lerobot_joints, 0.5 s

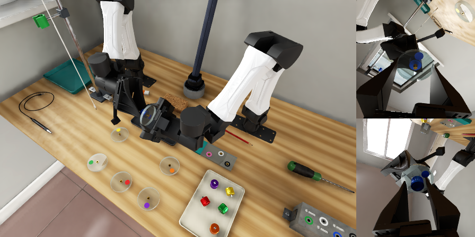R joints 25 0 143 -53 26 -32, 344 -6 171, 0 100 0, -85 0 -53, 40. L joints 20 6 135 -50 20 30, 339 17 171, 0 -100 -1, 85 0 -53, 69. Camera 618 311 634, -53 -35 -77, -54 84 -1
{"right_j1.pos": 25.5, "right_j2.pos": -0.1, "right_j3.pos": 143.5, "right_j4.pos": -53.4, "right_j5.pos": 25.7, "right_j6.pos": -32.1, "right_grip.pos": 53, "left_j1.pos": 20.5, "left_j2.pos": 6.5, "left_j3.pos": 135.1, "left_j4.pos": -49.6, "left_j5.pos": 20.3, "left_j6.pos": 30.2, "left_grip.pos": 92}

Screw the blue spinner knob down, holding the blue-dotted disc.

{"right_j1.pos": 26.8, "right_j2.pos": 4.3, "right_j3.pos": 150.6, "right_j4.pos": -64.7, "right_j5.pos": 26.8, "right_j6.pos": -95.5, "right_grip.pos": 53, "left_j1.pos": 19.3, "left_j2.pos": 16.7, "left_j3.pos": 134.3, "left_j4.pos": -59.9, "left_j5.pos": 19.0, "left_j6.pos": 93.8, "left_grip.pos": 78}
